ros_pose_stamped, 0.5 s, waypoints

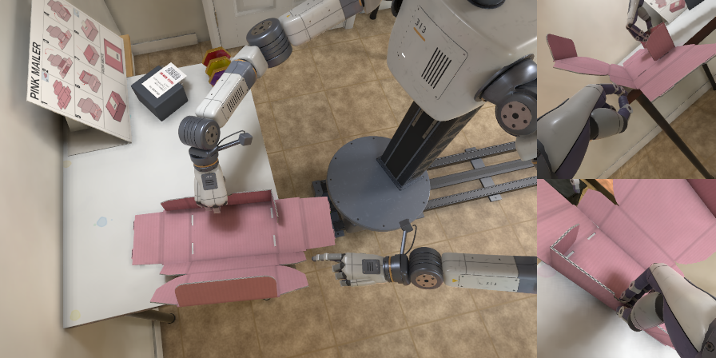R 677 -21 852, -2 -7 -100, 34 94 -8, 0, tips 15 35 123, 20 47 124, 4 48 123, -13 47 122, -28 49 109. L 498 270 798, 38 -25 -89, -76 47 -45, 0, tips 32 -78 95, 29 -110 121, 6 -40 64, -10 -37 59, -22 -37 55. Camera 717 344 1761, -18 -36 -92, -87 49 -2
right_pose: {position: {x: 0.6769, y: -0.0211, z: 0.8517}, orientation: {x: -0.175, y: -0.984, z: 0.038, w: 0.001}}
right_gripper: {position: 0.0000}
right_thumb: {thumb_x: 0.0155, thumb_y: 0.0352, thumb_z: 0.1232}
right_index: {index_x: 0.0204, index_y: 0.0473, index_z: 0.1244}
right_middle: {middle_x: 0.0039, middle_y: 0.0477, middle_z: 0.1230}
right_ring: {ring_x: -0.0125, ring_y: 0.0467, ring_z: 0.1219}
right_little: {little_x: -0.0279, little_y: 0.0489, little_z: 0.1094}
left_pose: {position: {x: 0.4980, y: 0.2697, z: 0.7978}, orientation: {x: -0.473, y: 0.850, z: -0.205, w: 0.108}}
left_gripper: {position: 0.0000}
left_thumb: {thumb_x: 0.0324, thumb_y: -0.0778, thumb_z: 0.0948}
left_index: {index_x: 0.0285, index_y: -0.1097, index_z: 0.1210}
left_middle: {middle_x: 0.0058, middle_y: -0.0400, middle_z: 0.0643}
left_ring: {ring_x: -0.0101, ring_y: -0.0375, ring_z: 0.0589}
left_little: {little_x: -0.0220, little_y: -0.0370, little_z: 0.0551}

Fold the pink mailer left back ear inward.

right_pose: {position: {x: 0.6773, y: -0.0234, z: 0.8454}, orientation: {x: -0.175, y: -0.984, z: 0.039, w: 0.004}}
right_thumb: {thumb_x: 0.0165, thumb_y: 0.0634, thumb_z: 0.1102}
right_index: {index_x: 0.0187, index_y: 0.0263, index_z: 0.1125}
right_middle: {middle_x: 0.0042, middle_y: 0.0450, middle_z: 0.1216}
right_ring: {ring_x: -0.0122, ring_y: 0.0454, ring_z: 0.1214}
right_little: {little_x: -0.0271, little_y: 0.0487, little_z: 0.1087}
left_pose: {position: {x: 0.5149, y: 0.2726, z: 0.7945}, orientation: {x: -0.451, y: 0.859, z: -0.222, w: 0.099}}
left_thumb: {thumb_x: 0.0330, thumb_y: -0.0775, thumb_z: 0.0940}
left_index: {index_x: 0.0287, index_y: -0.1103, index_z: 0.1213}
left_middle: {middle_x: 0.0059, middle_y: -0.0402, middle_z: 0.0645}
left_ring: {ring_x: -0.0104, ring_y: -0.0380, ring_z: 0.0590}
left_little: {little_x: -0.0217, little_y: -0.0370, little_z: 0.0550}
